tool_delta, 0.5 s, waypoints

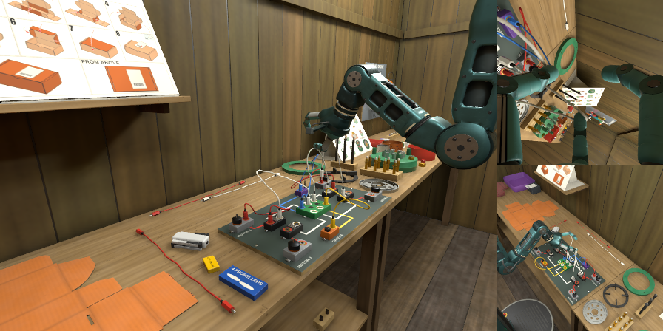R 218 142 875, -21 43 88, 15 -87 46, 71, tips 0 -38 152, 32 19 152, -48 28 151. Base. Camera 396, -1 27 96, 100 3 0

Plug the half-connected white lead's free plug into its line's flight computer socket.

R506483477510491531491t500500500i501500500m514492501 B500500500
